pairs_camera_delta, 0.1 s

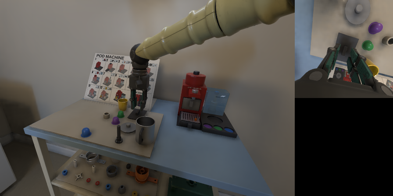R -43 33 637, -6 92 38, -97 -15 21, 32. Camera 341, 7 -92 -38

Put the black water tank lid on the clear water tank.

position x=-1 y=+4 z=+2 rotation rx=+0.0 ry=+0.0 rz=+0.1
